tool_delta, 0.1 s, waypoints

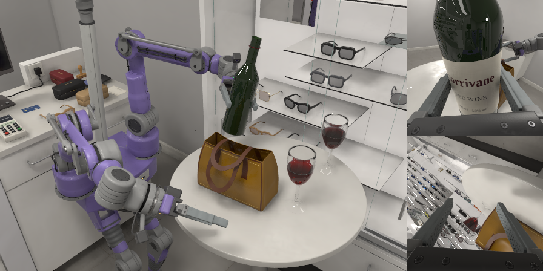R 4 617 624, 88 48 4, -37 61 70, 80. L 97 512 998, 12 11 -99, -97 -22 -14, 71. Camera 1803, -2 53 85, 100 3 0

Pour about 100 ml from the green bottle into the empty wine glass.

R500500499500500500500 L455493485502498516490
